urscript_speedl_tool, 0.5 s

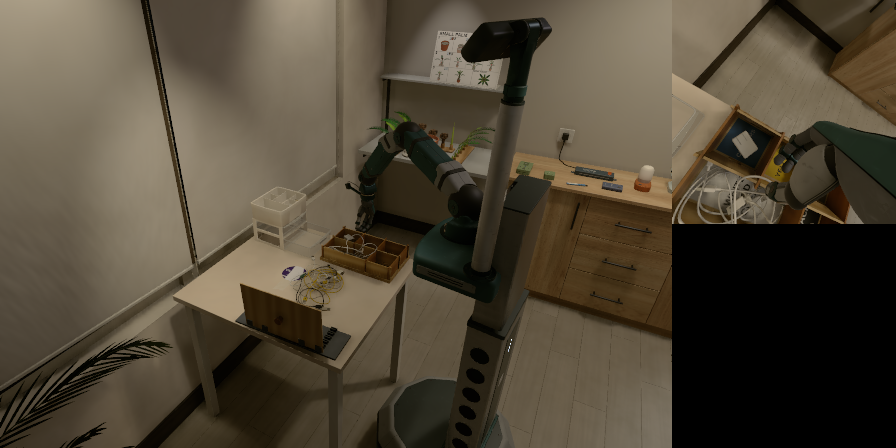R 103 1024 1713, -39 79 -48, 57 62 55, 24, tips 15 28 124, 24 66 125, 6 66 126. Base. Camera 1151, 0 51 86, 100 0 0

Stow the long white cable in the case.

speedl(in_tool([0.001, 0.000, 0.011, 0.00, 0.00, 0.00]), a=5)
rq_move(193)
set_thumb([0.000, 0.000, 0.000])
set_index([0.000, 0.000, 0.000])
set_middle([0.000, 0.000, 0.000])
set_base([0.000, 0.000, 0.000])
